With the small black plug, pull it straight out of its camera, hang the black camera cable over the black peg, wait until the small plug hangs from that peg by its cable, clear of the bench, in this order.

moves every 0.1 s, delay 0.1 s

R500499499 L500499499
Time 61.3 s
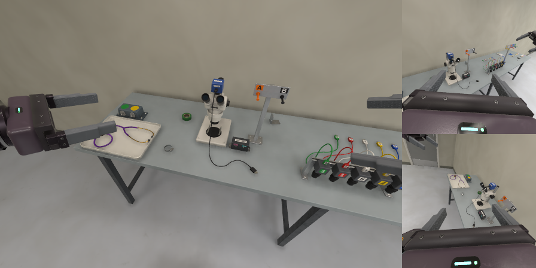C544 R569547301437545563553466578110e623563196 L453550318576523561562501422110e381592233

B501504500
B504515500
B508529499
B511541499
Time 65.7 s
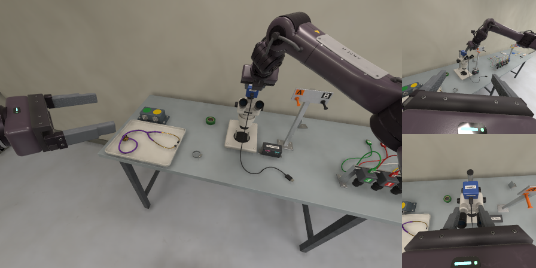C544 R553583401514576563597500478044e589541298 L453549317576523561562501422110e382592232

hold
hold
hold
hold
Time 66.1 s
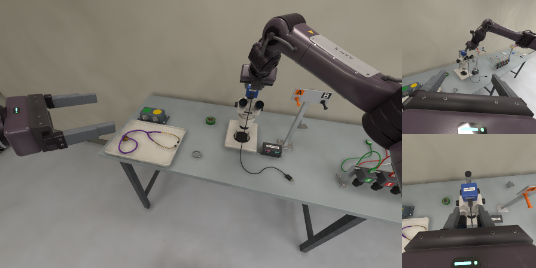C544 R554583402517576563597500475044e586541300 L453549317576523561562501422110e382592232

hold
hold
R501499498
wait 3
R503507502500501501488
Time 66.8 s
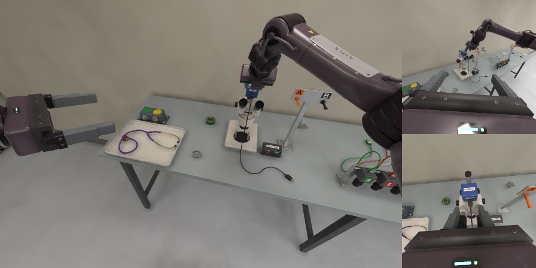C544 R554583402517576563597500475044e586541299 L453549317576523561562501422110e382592232

R505516506
R506523509
R506524510500499500500
R506520509
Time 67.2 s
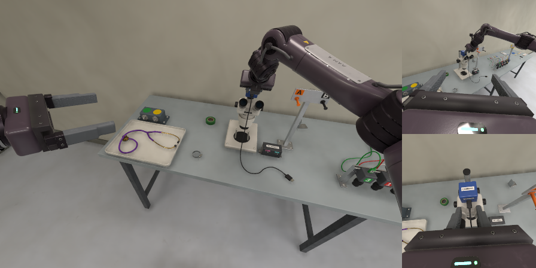C544 R556592406516576563597500475032e585545300 L453549317576523561562501422110e382592232

R504515507
R503510506
R503508505
hold
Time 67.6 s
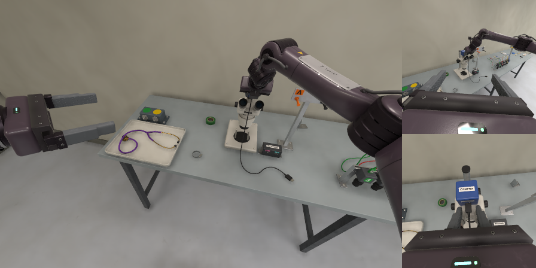C544 R557597410516576563597500475032e584547301 L453549317576523561562501422110e382592232

hold
R501499498
R501499498500500500468
hold
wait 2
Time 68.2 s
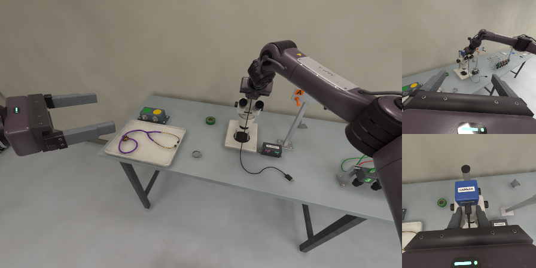C544 R557598410516576563597500475032e583548301 L453549317576523561562501422110e382592232

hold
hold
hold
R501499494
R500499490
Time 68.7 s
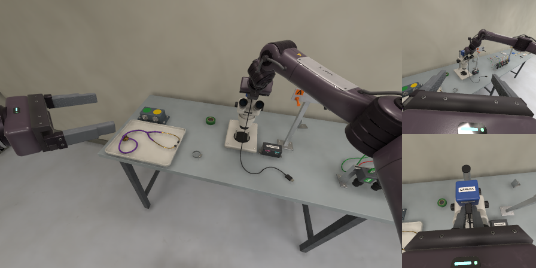C544 R557598410516576563597500475014e583548301 L453549317576523561562501422110e382592232

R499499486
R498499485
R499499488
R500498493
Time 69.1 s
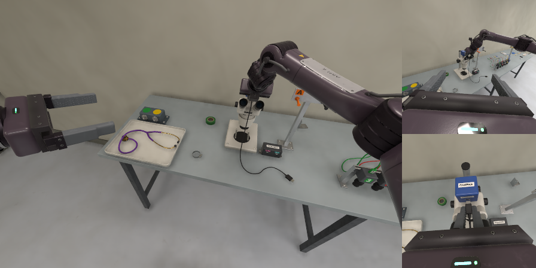C544 R556598406516576563597500475014e587548300 L453549317576523561562501422110e382592232

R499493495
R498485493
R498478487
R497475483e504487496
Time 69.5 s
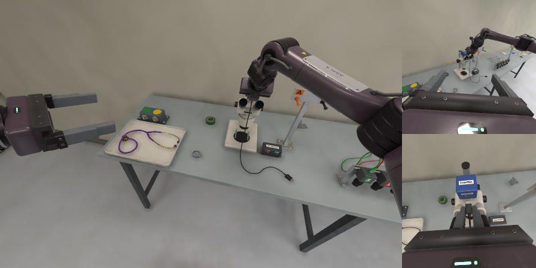C544 R555595404516576563597500475015e588547299 L453549317576523561562501422110e382592232

R498479484
R498485488
R499493494
hold
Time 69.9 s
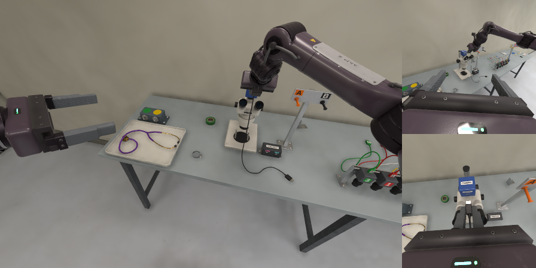C544 R554586398516576563597500475014e590542298 L453550317576523561562501422110e382592233

hold
hold
hold
hold
